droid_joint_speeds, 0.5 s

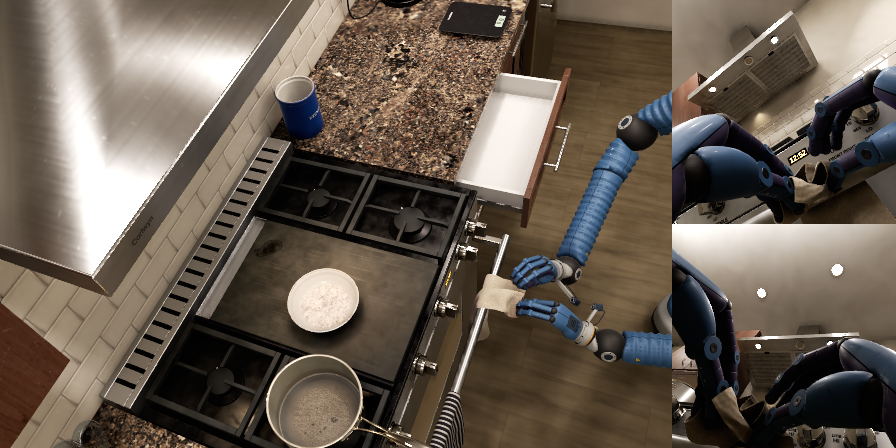R joints 35 27 -59 70 -116 -66 153, 871 -172 766, 98 16 12, -12 -2 99, 25, tips 15 22 144, 23 61 142, 6 61 142, -11 62 138. L joints 38 11 -50 63 17 31 28, 883 -125 752, 60 -76 -25, -29 8 -95, 0, tips 8 -36 143, 16 -45 143, 5 -49 145, -11 -42 138. Torso joints 366. Camera 1418 565 2310, -9 -61 -79, -92 36 -17

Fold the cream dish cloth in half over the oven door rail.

[-0.04, 0.08, 0.06, 0.22, 0.21, 0.32, -0.19, 0.81, 0.000, 0.006, 0.001, 0.000, -0.003, 0.000, 0.000, -0.002, 0.000, 0.000, -0.005, 0.000, 0.00, 0.00, 0.00, 0.00, 0.00, 0.00, 0.00, 1.00, 0.000, 0.000, 0.000, 0.000, 0.000, 0.000, 0.000, 0.000, 0.000, 0.000, 0.000, 0.000, 0.000]
